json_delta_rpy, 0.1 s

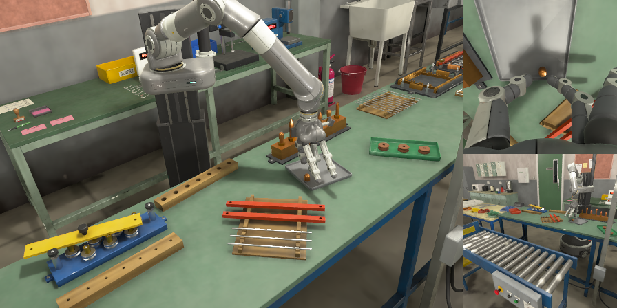R 452 484 76, -1 0 -100, 97 26 -1, 28, tips 0 -27 176, 30 124 158, 0 25 178, -30 125 157. Base. Camera 1590 191 801, -87 2 -50, 7 99 -9

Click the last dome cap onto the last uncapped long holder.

{"arm": {"position": {"x": 2.4, "y": -0.9, "z": -3.2}, "grip": 0.19}}
